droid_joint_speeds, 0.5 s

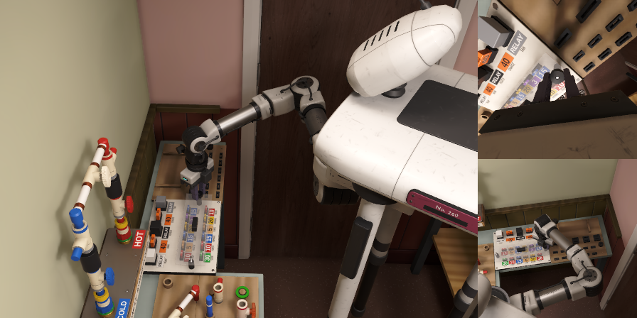R joints 54 96 -101 116 -90 78 63, 676 26 59, 0 0 -100, -2 -100 0, 25. Torso joints 619. Base. Camera -33 845 1156, 42 -62 -66, -82 -57 1

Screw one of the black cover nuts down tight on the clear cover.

[-0.01, 0.03, -0.02, 0.00, 0.02, -0.03, 2.09, 1.00, 0.000, 0.000, 0.000, 0.000]
